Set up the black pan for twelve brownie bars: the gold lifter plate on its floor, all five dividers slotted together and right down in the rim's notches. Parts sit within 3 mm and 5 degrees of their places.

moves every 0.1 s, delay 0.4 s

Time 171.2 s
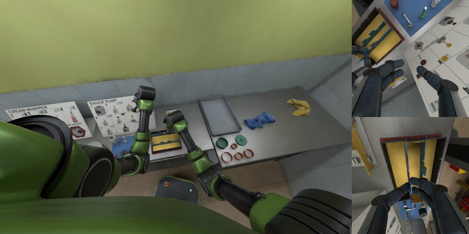C558 R486691337481596481522486404000t500494644i512507646m488507646e542649256 L449662358500600500417500556026t500522645i512479646m488479646e454652275

hold
R501500499
R502501498500501502500
R502503498
R502503498
R501504498
R501505499
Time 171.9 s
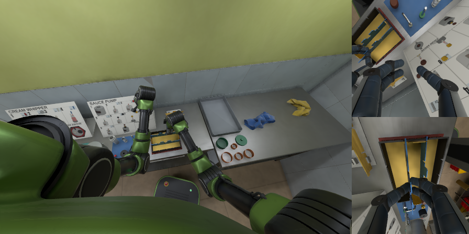C558 R486692337481596481522486404000t500494644i512507646m488507646e542649256 L449662358500600500417500556026t500522645i512479646m488479646e454652275

R500506499
R500506499
R501505499
R502505499
R503504499
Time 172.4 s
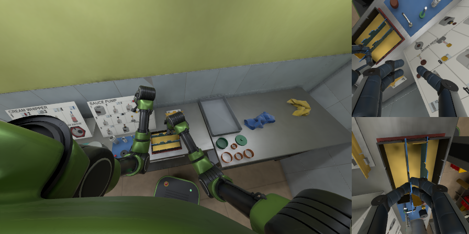C558 R486695337479596481522486403000t500494644i512507646m488507646e543650255 L449662358500600500417500556026t500522645i512479646m488479646e454652275

R504503499
R503503499
R502503499501500498500
R500504499501500497500
R499505499501500496500t500521488m500479489
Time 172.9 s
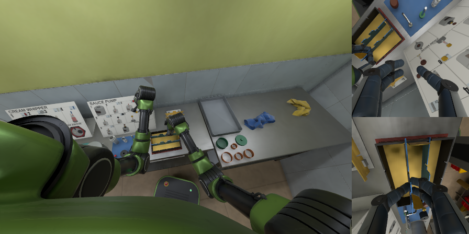C558 R487697337479596481522486403000t500494644i512507646m488507646e543650255 L449662358500600500417500556026t500522645i512479646m488479646e454652275

R499505499501500496500
R499505499501500496500
R499506498
R499506498500500498500
R499506498
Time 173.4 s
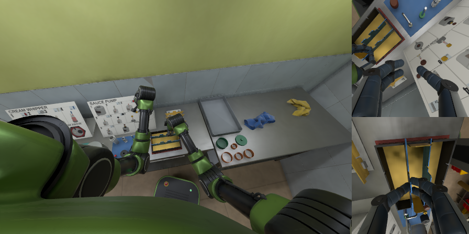C558 R487699337483597482521486403000t500494644i512507646m488507646e543650255 L449662358500600500417500556026t500522645i512479646m488479646e454652275

R499506499
R500506499
R500506499
R501505499
hold
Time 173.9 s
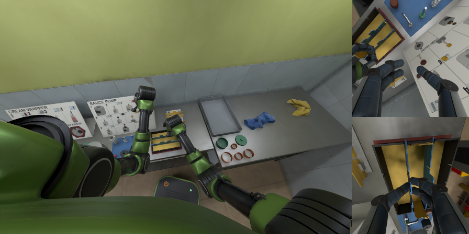C558 R486702337486597482521485403000t500494644i512506646m488507646e542649255 L449662358500600500417500556026t500522645i512479646m488479646e454652275

R501503498
hold
hold
R501502498t500513494i500487494m500487494 L506503504500502499500
R501501498t500502499i500498499m500498499 L513506508500506498500
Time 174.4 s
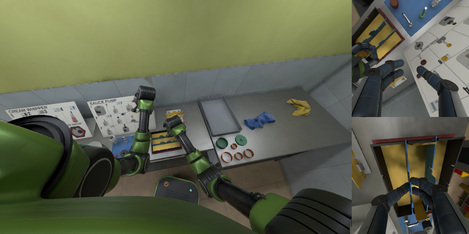C558 R486703337486597482521486403000t500494644i512506646m488507646e542649256 L449662359500600500417500556026t500522645i512479646m488479646e454652276

Rt500499500i500501500m500501500 L525512516500512497500
Rt500498500i500502500m500502500 L535517523500517495500
Rt500497500i500503500m500503500 L543523529500520494500
R501499499t500494500i500506500m500506500 L546526531500522493500
R500492499t500487501i500512500m500512500 L547528532499523493500
R502484499m500510500 L547530531499523493500
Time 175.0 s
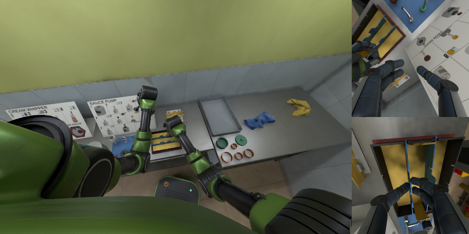C558 R486703337486597482521485403000t500492644i512509646m488509646e542649255 L456666364503600500424503565026t500522645i512479646m488479646e455651277

R510475499502502499500 L546532531498522493500
R522470499503505498500 L545534531498522493500
R538475499504509496500 L544535531498522493500
R551483500505512495500 L543535530498521493500
R559492500506514493500 L537531525498518494500
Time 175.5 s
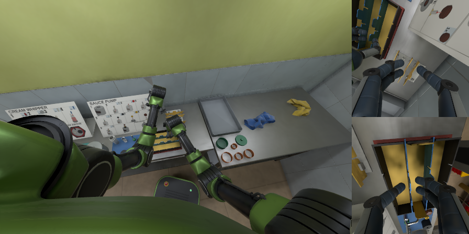C558 R487699337486598483520486403024t500479645i512520646m488520646e542649255 L475679377512599494450511586026t500522645i512479646m488479646e459648285

R561494501506515493500 L530525520499515495500
R561495500506514492500 L520516513500510497500
R559495500505514492500 L512509508500506498500
R549496499504511493500 L506504504500503499500
R537496500503509495500 L503502501
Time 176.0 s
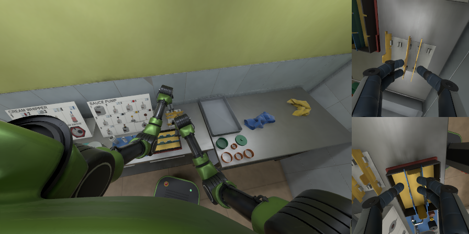C558 R507692337491599493503493400026t500478645i512521646m488521646e549652247 L492693390517597485478518596026t500522645i512479646m488479646e463641297

R524497500502506496500 L502501500
R514499500
R508500499
R504500499
R502499499
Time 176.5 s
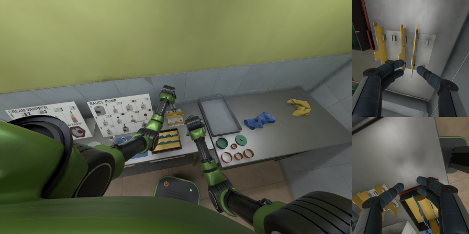C558 R527691338499600499486499401026t500478645i512521646m488521646e553654242 L495696392518597484484519597026t500522645i512479646m488479646e464639301

hold
hold
hold
hold
hold
R499500499
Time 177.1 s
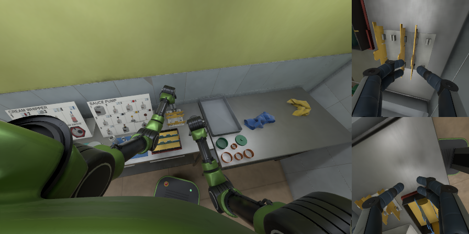C558 R529691339500600499485499401026t500478645i512521646m488521646e553654241 L495696392518597484484519597026t500522645i512479646m488479646e464639300

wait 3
L500505498500501500500t500496500i500503500m500504500
L500511498t500495500i500504500
L500517498500501499500t500495500i500504500m500505500
L500517498t500495500i500504500m500505500
L500514498t500495500i500504500m500505500
L500509499t500495500i500504500m500505500
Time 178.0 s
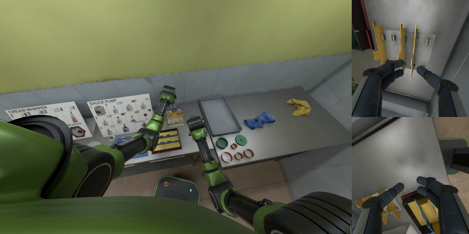C558 R529691339500600499485499401026t500478645i512521646m488521646e553654241 L495697392518597484484519597023t500520646i512480646m488481646e464639300

L501505499t500495500i500504500m500505500
Lt500495500i500504500m500505500
Lt500495500i500504500m500505500
Lt500495500i500504500m500505500
Lt500499500i500504500m500502500
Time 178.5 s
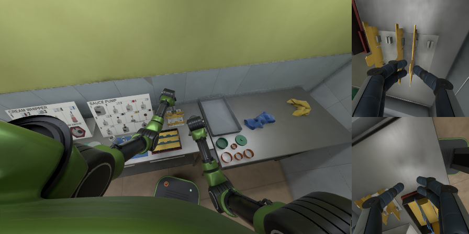C558 R529691339500600499485499401026t500478645i512521646m488521646e553654241 L495703392519597484485519597008t500512646i512486646m488488647e464639300

Li500505500m500500499
Lt500497499i500501500m500502499
Lt500487494i500506497m500510496
Lt500478488i500514493m500517493
Lt500473483i500520489m500522489
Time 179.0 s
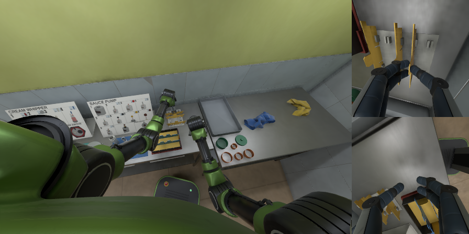C558 R529691339500600499485499401026t500478645i512521646m488521646e553654241 L496704392519597484485519597000t500508646i512491647m488492647e464639300

Lt500475484
Lt500476485
hold
R500499499 L500498499
R500495499e500495501 L500494499e500495501
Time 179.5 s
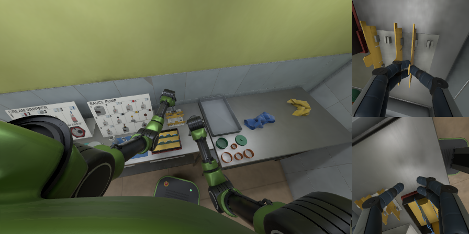C558 R529691338500600499485499401026t500478645i512521646m488521646e553654241 L496704392519597484485519597000t500505645i512492646m488492647e464639300

R500487499e500488501 L500487499e500487501
R500478499e500480501 L500477499e500479501
R500470499e499475502 L500470499e500475501
R500469499e499474502 L500468499e500474501
R500470499e499474502 L500470499e500474501
R500474499e500474501 L500473499e501474501
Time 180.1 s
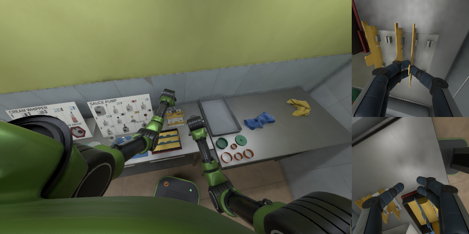C558 R529690338500600499485499401026t500478645i512521646m488521646e553653241 L496703392519597484485519597000t500505644i512492646m488492647e464638300

R500474499e500474501 L500474499e501473501
R501474499e500474501 L500474499e501473501
R501476499e500474500 L500476499e501473501
R500482499e500475499 L500481498e501474502
hold
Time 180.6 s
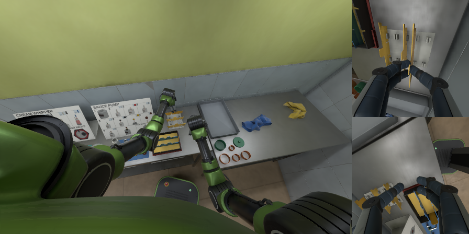C558 R529689339500600500485500401026t500478645i512521646m488521646e553653242 L496702392519597484485519597000t500505644i512492646m488493647e464638300

hold
L500499499
hold
Lt500477486m500522488
hold
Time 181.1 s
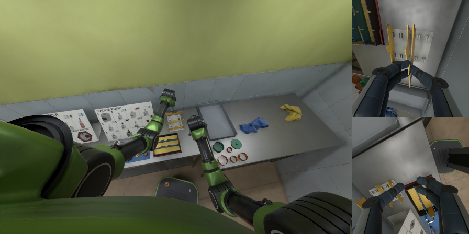C558 R529691339500600500485500401026t500478645i512521646m488521646e553654241 L496704392519597484485519597000t500505644i512492646m488493647e464639300

L499498497501499500500
L498499491501495500500
L496500483500489500500
L493500472500481499500
L490500462500474498500
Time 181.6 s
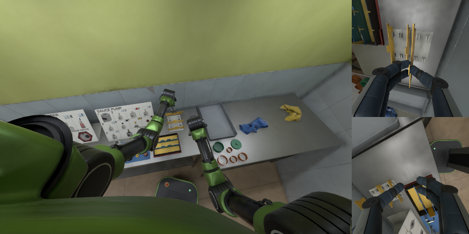C558 R529691339500600499485499401026t500478645i512521646m488521646e553654241 L496704392519597484485519597000t500505644i512492646m488493646e464640300

L488501454501469498500
L487501450501467498500
L487501449501466498500
L488501449500465498500
L488501450500465498500
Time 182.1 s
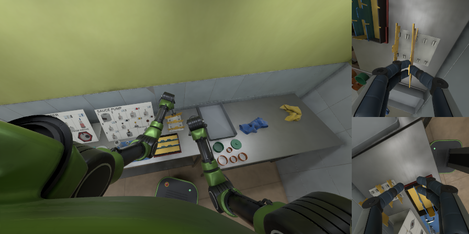C558 R529691339500600499485499401026t500478645i512521646m488521646e553654241 L493704382524597490463519591000t500505644i512492646m488493646e461647286

L488502450501465498500i500520489
L488502450501465498500
L488502449501465499500
L488501449501465499500
L488502449501466499500
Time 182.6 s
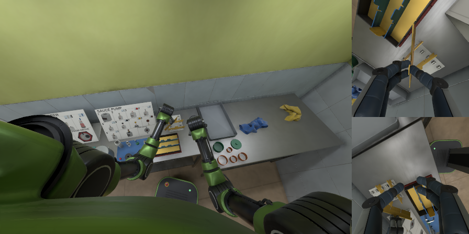C558 R529691339500600499485499401026t500478645i512521646m488521646e553654242 L488704361528596505423519561000t500505644i512492646m488493646e455654264

L489503450501466499500
L489506454501468499500
L492514464501475500500
L494521476501484500500
L498521488500492500500
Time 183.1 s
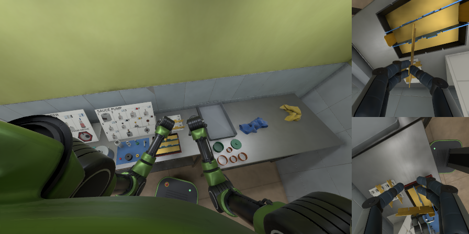C558 R529691339500600499485499401026t500478645i512521646m488521646e553654242 L483705340523595522403520515000t500505644i512492646m488493646e448655247

L499515495
L500508499
L500504500
hold
hold
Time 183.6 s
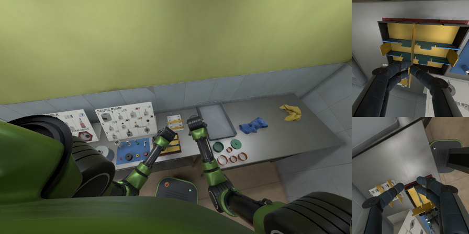C558 R529691339500600499485499401026t500478645i512521646m488521646e553654242 L480712328516594529403520487000t500505644i512492646m488493646e444654240

Lt500478487m500522488
hold
hold
L501500499500500501500
L501500498500501503500
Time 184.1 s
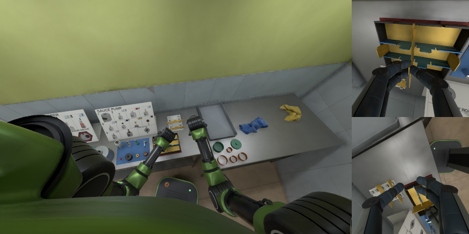C558 R529691339500600499485499401026t500478645i512521646m488521646e553654242 L480714329516594529403521487000t500505645i512492646m488493646e444654240

L501501497500501504500
L500502497
L500503498500500502500
L500505499
L500506499
L500507499
L500506498
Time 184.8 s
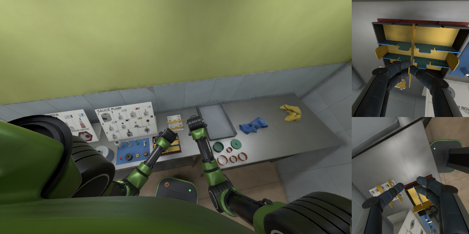C558 R529691339500600499485499401026t500478645i512521646m488521646e553654242 L480715328513595529402517487000t500505645i512492646m488493646e444654241

L500505497
L500504496i500521488
L501503496
L501503497499500500500
L500504498498500499500
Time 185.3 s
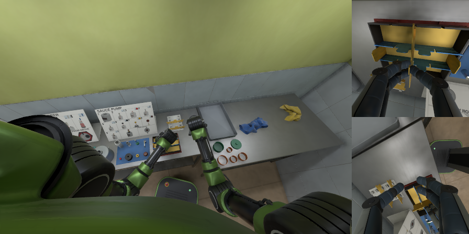C558 R529691339500600499485499401026t500478645i512521646m488521646e553654242 L480717328512595529402516487000t500505645i512492646m488493646e444654241

L500505500496500499500
L499506501495500499500
L500506502494500499500
L500506501495500499500
L500506501496500499500
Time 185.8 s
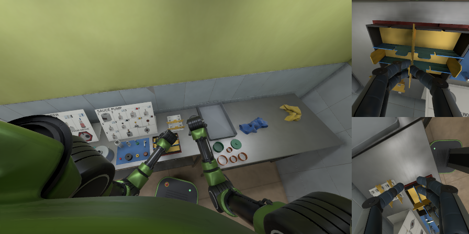C558 R529691339500600499485499401026t500478645i512521646m488521646e553654242 L480719327513595527402517487000t500505645i512492646m488493646e445655242

L499506501497500500500
L499506501
L500506501499500500500
L500506500
L500506500
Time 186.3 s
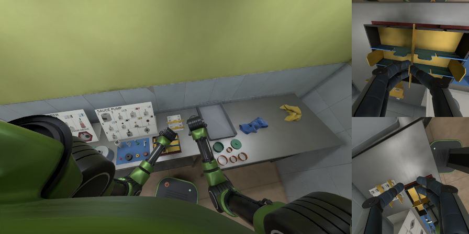C558 R529691339500600499485499401026t500478645i512521646m488521646e553654242 L480722328514597520403517486000t500505645i512493646m488493646e447655245

L500506499
L500505499
hold
hold
hold
